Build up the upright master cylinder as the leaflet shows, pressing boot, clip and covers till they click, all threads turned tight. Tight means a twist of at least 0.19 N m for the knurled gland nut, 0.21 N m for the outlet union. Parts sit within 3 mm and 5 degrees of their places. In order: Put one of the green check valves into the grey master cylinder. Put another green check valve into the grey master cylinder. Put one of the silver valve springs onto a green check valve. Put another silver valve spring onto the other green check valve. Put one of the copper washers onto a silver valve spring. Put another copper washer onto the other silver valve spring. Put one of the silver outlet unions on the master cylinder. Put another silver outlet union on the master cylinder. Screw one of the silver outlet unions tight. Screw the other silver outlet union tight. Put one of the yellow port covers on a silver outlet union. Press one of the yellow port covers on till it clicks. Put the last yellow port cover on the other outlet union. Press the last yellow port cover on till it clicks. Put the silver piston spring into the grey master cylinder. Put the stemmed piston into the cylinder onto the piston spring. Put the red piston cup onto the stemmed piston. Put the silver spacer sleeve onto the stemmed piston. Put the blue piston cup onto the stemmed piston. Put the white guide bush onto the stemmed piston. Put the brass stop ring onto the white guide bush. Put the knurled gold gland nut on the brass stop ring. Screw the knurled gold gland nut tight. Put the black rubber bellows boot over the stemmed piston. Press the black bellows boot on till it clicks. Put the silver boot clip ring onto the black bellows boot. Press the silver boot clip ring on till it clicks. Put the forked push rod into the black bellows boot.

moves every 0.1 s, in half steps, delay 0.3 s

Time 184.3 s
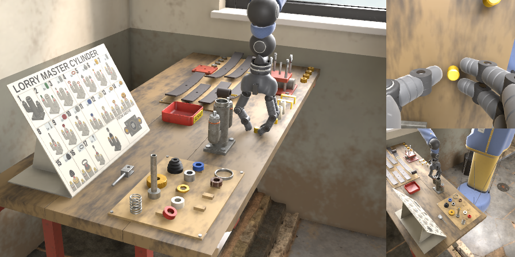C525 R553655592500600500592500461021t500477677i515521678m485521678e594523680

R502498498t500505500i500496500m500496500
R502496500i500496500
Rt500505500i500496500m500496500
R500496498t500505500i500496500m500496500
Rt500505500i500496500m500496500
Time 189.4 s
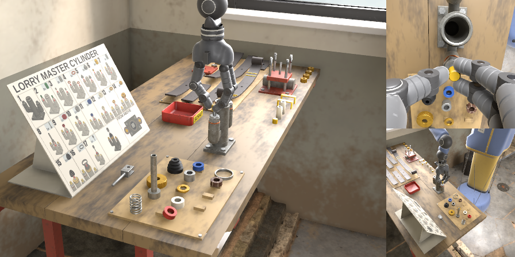C525 R516621553504600499591496459004t500487676i515513677m485514678e569496638

R502506498
R502506498
R502506498
R502506498
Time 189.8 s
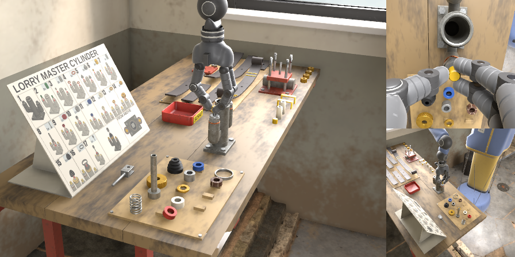C525 R516622553504600499591496459004t500487676i515513677m485514678e569497638

hold
hold
hold
hold
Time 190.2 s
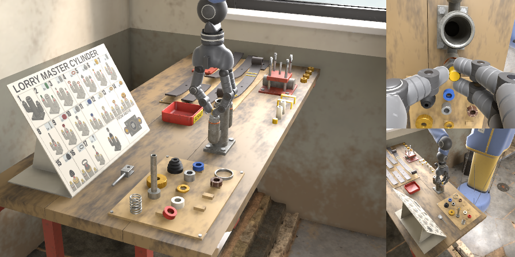C525 R516624553504600499591496459004t500487676i515513677m485514678e569498638

Rt500502499i500499500m500498499
Rt500501500i500499500m500499500
Rt500499500i500501500m500501500
Rt500497500i500503500m500503500
Rt500496500i500504500m500504500
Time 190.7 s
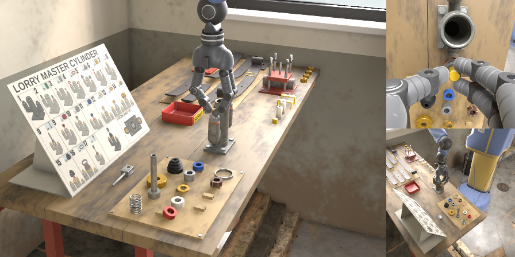C525 R516624553504600499591496459004t500487676i515513678m485514678e569499638

Rt500494500i500506500m500505500
Rm500504500
Ri500502500m500502500
hold
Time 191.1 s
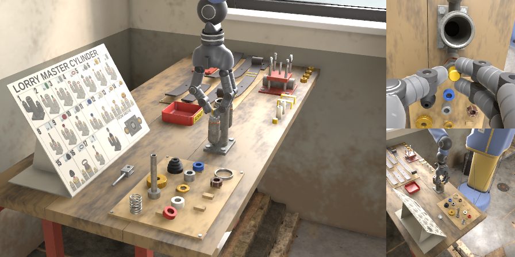C525 R516624553504600499591496459010t500484677i515516678m485517678e569498638

Rm500499500
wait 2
R503482496
R505468495502500502500
R518470491501500504500
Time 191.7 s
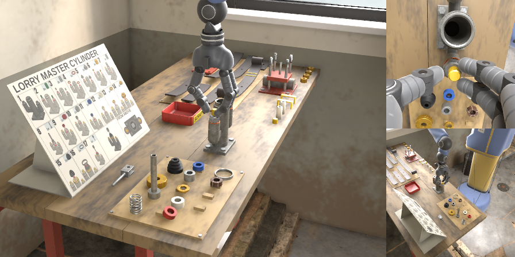C525 R516624553504600499591496459018t500479677i515519678m485519678e569499638

R533484485501500506500
R533496485
R527502486502500502500
R516508490
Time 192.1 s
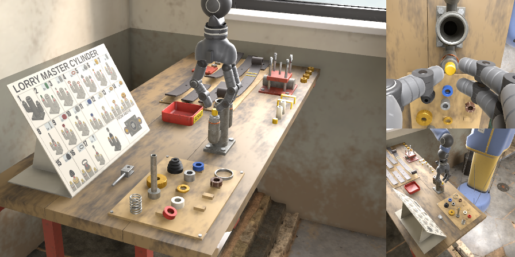C525 R519619552502600500591498459017t500479677i515519678m485519678e570496638

R509510495e498504500
R507514497
R509518497
R509524497
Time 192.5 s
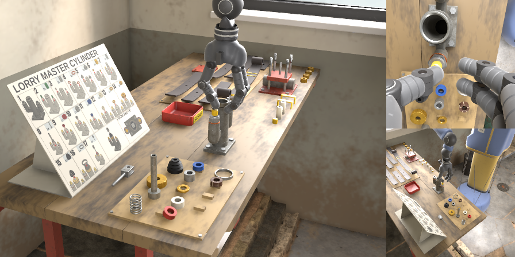C525 R523620550500600500591500459018t500479676i515519678m485519678e570496639

R509526497
R509526497
hold
R507518497
